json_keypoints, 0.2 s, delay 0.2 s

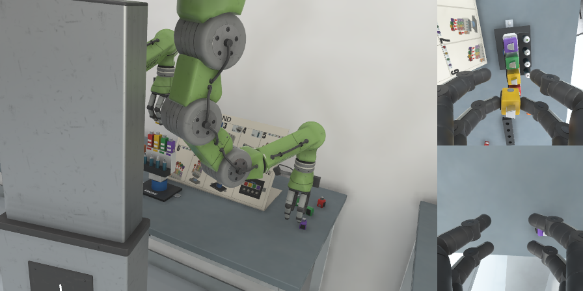R 376 -450 840, 0 0 -100, 98 -19 0, 42, tips 19 -29 146, 18 29 147, -18 29 146, -18 -29 146. L 511 39 1035, -1 0 -100, -92 39 1, 43, tips 18 29 146, 18 -29 146, -18 -17 144, -18 17 144. Base. Camera -724 -387 1442, 92 17 -35, 21 -97 9
{"right": {"points": [375.8, -450.1, 960.1, 345.5, -443.9, 840.1, 406.0, -455.5, 840.0], "thumb": [18.8, -28.7, 146.5], "index": [18.4, 28.9, 146.6], "middle": [-18.4, 28.6, 146.4], "ring": [-18.4, -28.6, 146.4]}, "left": {"points": [512.2, 38.4, 1155.1, 482.5, 51.1, 1035.4, 540.1, 26.4, 1034.9], "thumb": [18.4, 29.4, 146.4], "index": [18.4, -29.3, 146.3], "middle": [-18.4, -17.2, 144.3], "ring": [-18.4, 17.1, 144.0]}, "base": [0.0, 0.0, 0.000]}

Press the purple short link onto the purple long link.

{"right": {"points": [376.1, -449.6, 960.2, 345.8, -443.5, 840.2, 406.4, -455.1, 840.2], "thumb": [18.8, -28.8, 146.4], "index": [18.4, 29.1, 146.6], "middle": [-18.4, 28.7, 146.3], "ring": [-18.4, -28.5, 146.3]}, "left": {"points": [512.5, 39.1, 1155.1, 482.9, 51.6, 1035.3, 540.1, 27.1, 1034.8], "index": [18.4, -29.4, 146.3], "middle": [-18.4, 2.4, 135.5], "ring": [-18.4, -2.3, 135.3]}, "base": [-3.1, -53.4, 0.084]}
